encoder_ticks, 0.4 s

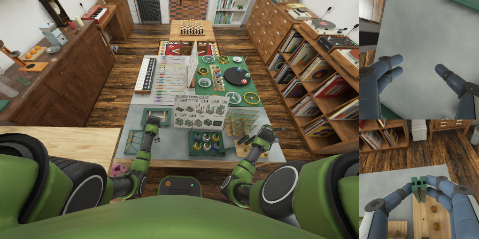R joints 39 0 95 -5 -35 124, 450 -633 175, 0 -76 -65, -100 0 0, 17, tips 0 -17 144, 12 17 146, -12 17 146. L joints -6 0 92 -15 -75 -154, 447 204 67, -33 -1 -94, 89 34 -31, 55, tips 0 36 145, 12 -36 147, -12 -36 146. Torso joints 781. Base. Camera 101 2 951, 51 3 -86, 5 -100 0
2493,2050,3128,1994,1652,3461,17,0,-17,144,12,17,146,-12,17,146,1981,2043,3097,1880,1199,291,55,0,36,145,12,-36,147,-12,-36,146,781,0,0,2048

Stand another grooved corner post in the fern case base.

2486,2028,3338,2109,1465,3330,2,0,-4,140,12,7,143,-12,7,143,1981,2043,3097,1880,1199,291,55,0,37,145,12,-36,147,-12,-36,146,781,0,0,2048
